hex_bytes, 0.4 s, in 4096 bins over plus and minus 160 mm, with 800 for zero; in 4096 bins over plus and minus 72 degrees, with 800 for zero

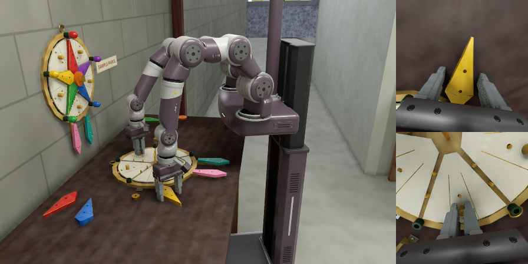R -270 611 1296, 0 100 0, -73 0 -68, 13. L -114 628 982, 0 100 0, -78 -1 -62, 64. Base. Camera 642, -1 37 93, 100 2 0

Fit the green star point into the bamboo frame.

800800800800800800E667FA8018048048008008F6800800800
